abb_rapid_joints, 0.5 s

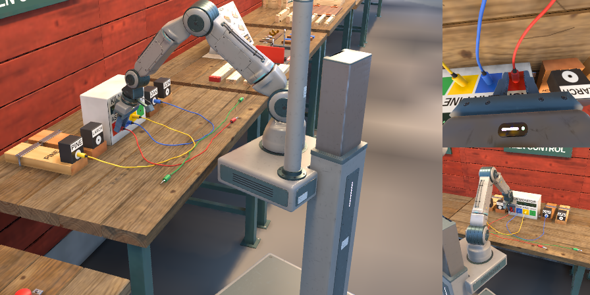R joints -30 42 -11 97 19 18 -13, 645 235 67, 38 13 -91, -34 94 0, 32. Torso joints 518. Base. Camera -840 1357 856, 59 -68 -43, -75 -66 0
MoveAbsJ [-30.4,41.9,-11.3,97.2,18.7,18.3,-12.9], vmax, fine, tool0;
g_MoveTo 32.1;
Set_torso [517.5];
Set_base [0.0,0.0,0.0];

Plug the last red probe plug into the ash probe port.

MoveAbsJ [-34.6,38.0,-16.2,100.3,18.6,19.6,-7.7], vmax, fine, tool0;
